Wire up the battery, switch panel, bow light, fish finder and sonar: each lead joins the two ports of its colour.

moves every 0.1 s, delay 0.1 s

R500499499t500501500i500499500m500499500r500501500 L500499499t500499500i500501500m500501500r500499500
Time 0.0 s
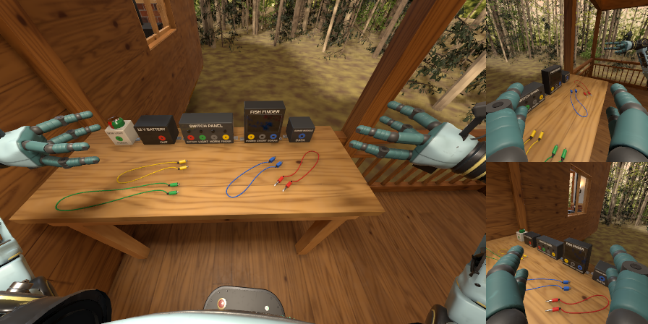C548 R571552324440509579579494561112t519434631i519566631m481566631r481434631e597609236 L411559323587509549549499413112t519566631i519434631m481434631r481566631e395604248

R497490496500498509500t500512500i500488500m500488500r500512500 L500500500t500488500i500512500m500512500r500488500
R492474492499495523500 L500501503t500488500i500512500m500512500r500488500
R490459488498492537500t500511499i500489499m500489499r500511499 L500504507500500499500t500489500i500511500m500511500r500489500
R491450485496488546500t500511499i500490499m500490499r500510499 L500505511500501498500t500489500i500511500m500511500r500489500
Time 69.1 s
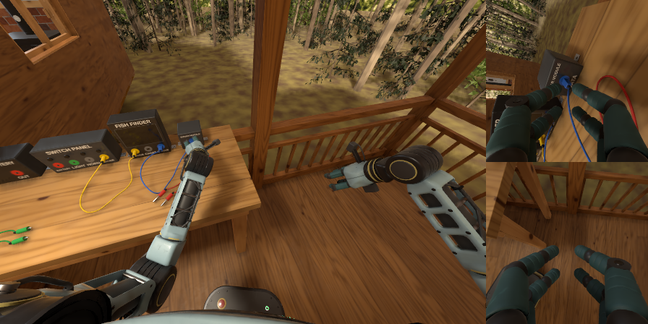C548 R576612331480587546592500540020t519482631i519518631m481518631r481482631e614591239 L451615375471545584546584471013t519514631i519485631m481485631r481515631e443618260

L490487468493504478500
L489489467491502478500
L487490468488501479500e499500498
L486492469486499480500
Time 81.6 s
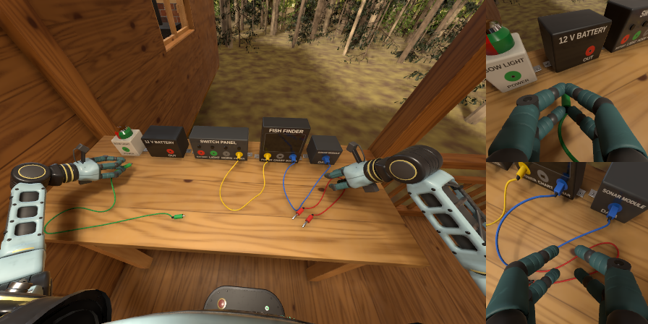C548 R576612331480587546592500540020t519482631i519518631m481518631r481482631e615591239 L377620356542554573587500451000t519503631i519493633m481491631r481508631e393601250

L470505521509479497500t500476484i500537472m500535476r500466476
L474506518510480497500t500475484i500538471m500536475r500465475
L478507517509482498500t500475483i500539470m500536474r500464474
L483508517507485499500t500474483i500540469m500537473r500463473
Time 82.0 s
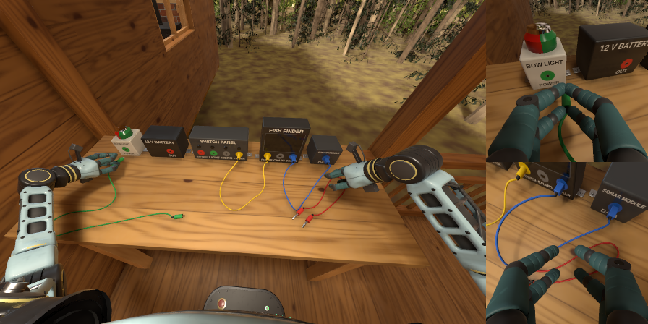C548 R576612331480587546592500540020t519482631i519518631m481518631r481482631e615591239 L366622364525545586596499473000t519502631i519493633m481491631r481508631e396603253

L487510516505489500500t500474481i500541467m500538471r500462471
L493508511t500473481i500541466m500539470r500462470
L497505505502497500500t500472480i500542465m500540469r500461469
Li500542464r500460468
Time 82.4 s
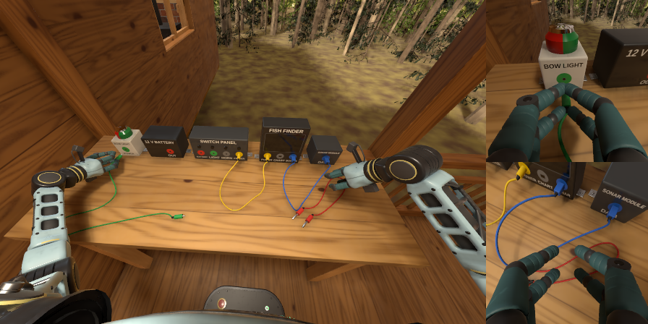C548 R576612331480587546592500540020t519482631i519518631m481518631r481482631e615591239 L362624369515540590599500484000t519502631i519493633m481491631r481508631e399605257

hold
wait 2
Lt500480486i500535474
Lt500509499i500499498m500527484r500473484
Lt500513500i500493499
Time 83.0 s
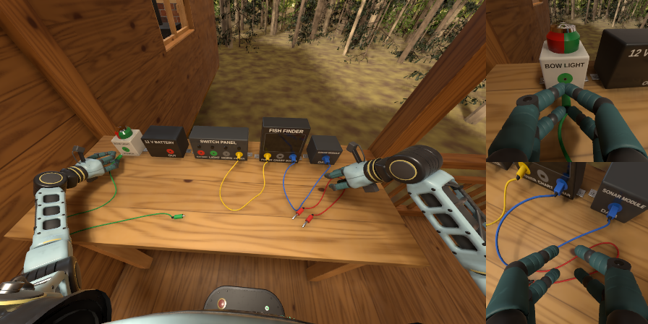C548 R576612331480587546592500540020t519482631i519518631m481518631r481482631e615591239 L362625369514539591599500485000t519503631i519493632m481491631r481508631e399605257

Lt500515501i500493499
Li500492500
Li500491500
Lt500502500m500524487r500480490
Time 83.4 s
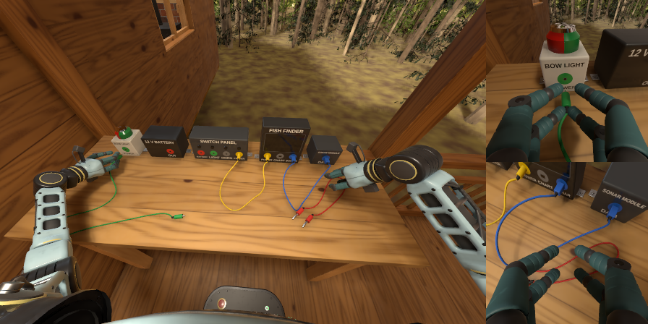C548 R576612331480587546592500540020t519482631i519518631m481518631r481482631e615591239 L362625369514539591599500485014t519518631i519487631m481491631r481508631e399605257

hold
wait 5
L500498499
hold
hold
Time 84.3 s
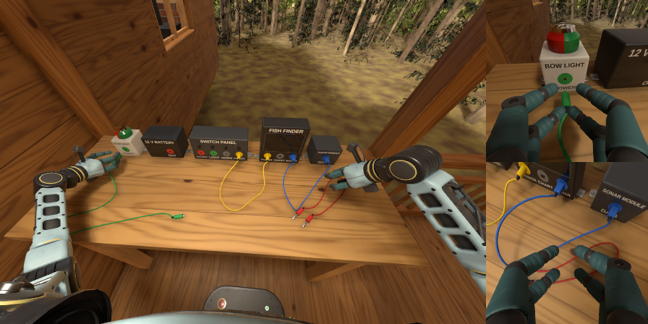C548 R576612331480587546592500540020t519482631i519518631m481518631r481482631e615591239 L362625369514539591599500485023t519520631i519480631m481491631r481509632e399605257

L501499499
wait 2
L501500502503500500500
L502501506505500500500
L503502508508500500500
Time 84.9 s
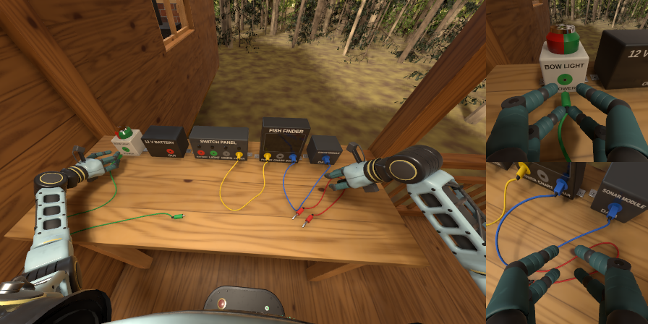C548 R576612331480587546592500540020t519482631i519518631m481518631r481482631e615591239 L362625370514538592599500485023t519520631i519480631m481491631r481509632e399605257

L503502508508500499500
L502501507507499499500
L502500505505500500500
L501499503504500500500
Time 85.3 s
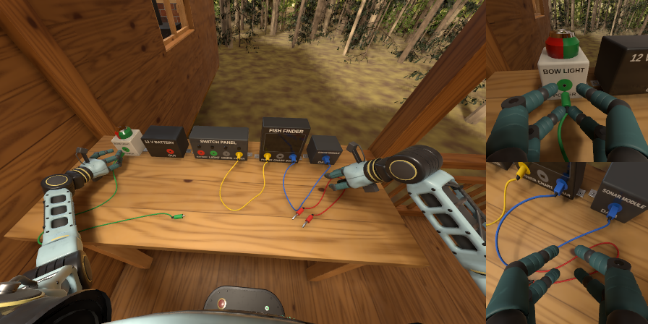C548 R576612331480587546592500540020t519482631i519518631m481518631r481482631e615591239 L362626372514531594599501485023t519520631i519480631m481491631r481509632e402606260

L501499501
hold
hold
L500499499
hold
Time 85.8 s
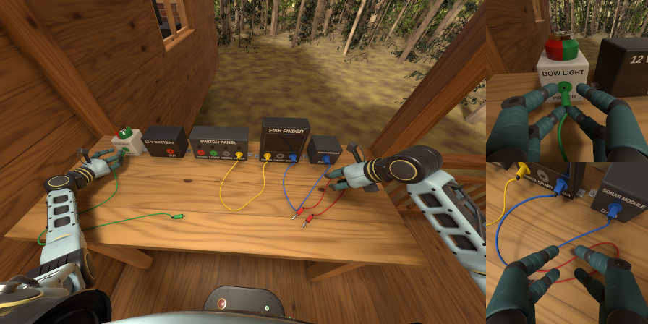C548 R576612331480587546592500540020t519482631i519518631m481518631r481482631e615591239 L363626374514527595599501485023t519520631i519480631m481491631r481509632e403606262

L500499500
L500499503
L500498505
L500498506
L500499506
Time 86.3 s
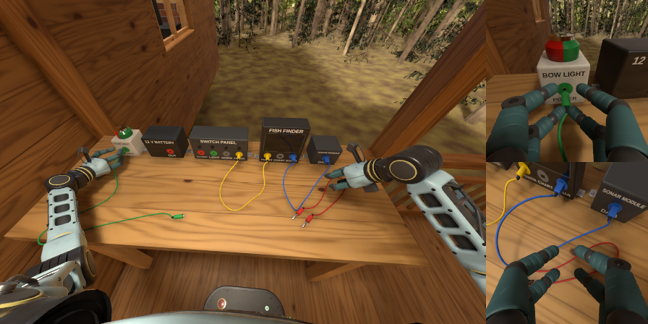C548 R576612331480587546592500540020t519482631i519518631m481518631r481482631e615591239 L363625375514527595599501485023t519520631i519480631m481491631r481509632e403606263

L500499506
L501499506
L501500506
L501500507
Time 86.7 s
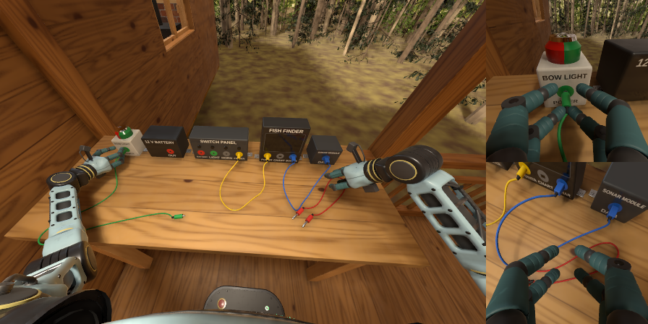C548 R576612331480586546592500540020t519482631i519518631m481518631r481482631e615591240 L363626377514527595599501485023t519520631i519480631m481491631r481509632e403604265

L501499508
L501500509
L502500510
L502500510
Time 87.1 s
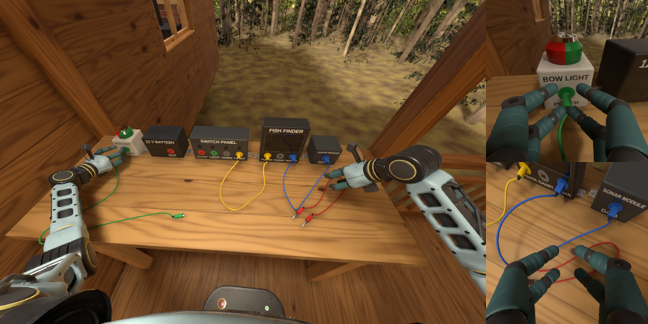C548 R576612332480586546592500540020t519482631i519518631m481518631r481482631e615591240 L363626379514528595599501485023t519520631i519480631m481492631r481510632e402603268

L502499507500499500500
hold
hold
hold
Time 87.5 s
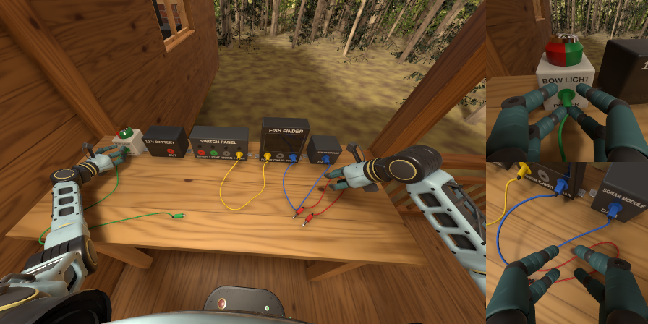C548 R576612332480586546592500540020t519482631i519518631m481518631r481482631e615591241 L363626380514529595599501485023t519520631i519480631m481493630r481510632e402603269

L502500506
L502500505
L502500503
L501500499
L501500497
L501500496
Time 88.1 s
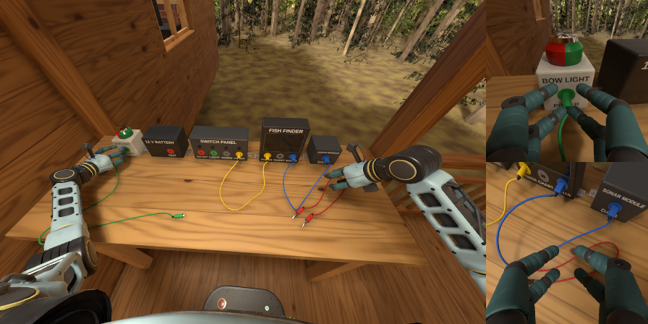C548 R576612332480586546592500540020t519482631i519518631m481518631r481482631e615591240 L363626380514529595599501485023t519520631i519480631m481493630r481510632e402603268

L502500496
hold
hold
hold
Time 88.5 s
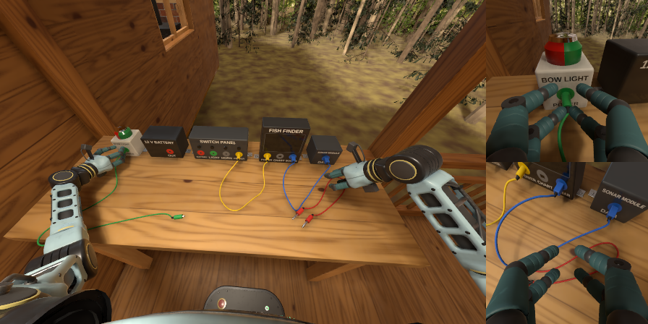C548 R576612331480587546592500540020t519482631i519518631m481518631r481482631e615591239 L363626378514528595599501486023t519520631i519480631m481492631r481510632e403604266

Lt500498500i500502500m500504497r500496497
L500499498m500486500r500510498
Lt500499500i500501500m500485500r500511498
Lm500486500r500511499
L500497498m500496500r500503500
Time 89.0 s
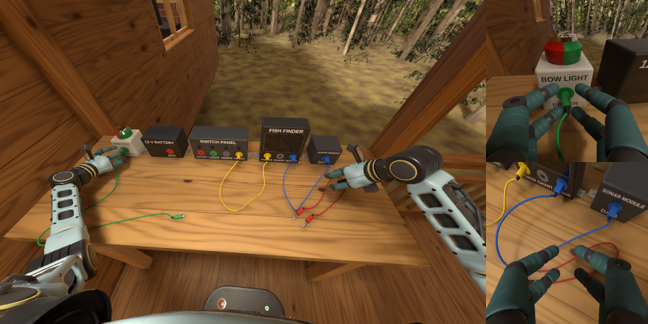C548 R576612331480587546592500540020t519482631i519518631m481518631r481482631e615591239 L363626378514528595599501486020t519518631i519482631m481486631r481514631e403604265

L499491494m500502500r500499501
L498483487500501500500m500504500
L501476477497506501500
L506473471494512502500r500499500
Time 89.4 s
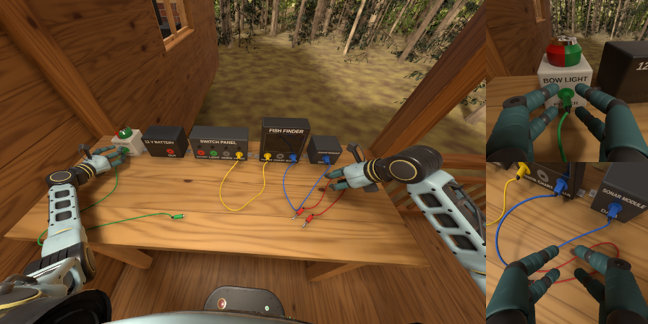C548 R576612331480587546592500540020t519482631i519518631m481518631r481482631e615591239 L363624377514528595599501485020t519518631i519482631m481480631r481520631e402605264

L511476469491517503500
L515481469490520504500
L520484469489522504500
L526487467490522504500
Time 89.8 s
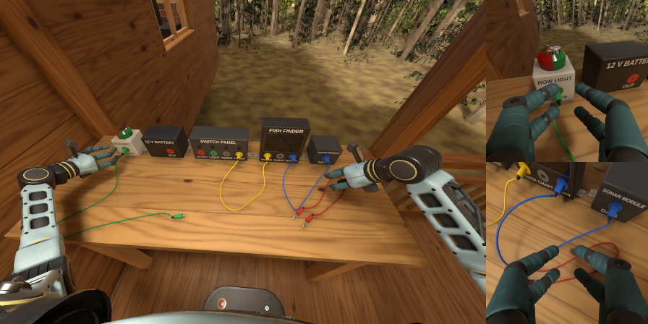C548 R576612331480587546592500540020t519482631i519518631m481518631r481482631e615591239 L365616367527537589595502470020t519518631i519482631m481482631r481519631e396603257

L532488463491523504500
L537490460492523505500
L543492457494524504500
L548494455495524503500e497501475
